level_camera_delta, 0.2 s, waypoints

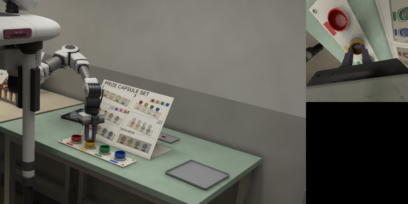R -218 698 1860, 0 100 0, 80 0 59, 24. Base. Camera 1610, 3 26 97, 100 -10 0

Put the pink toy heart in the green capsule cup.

R501472500500499500500 B501500500
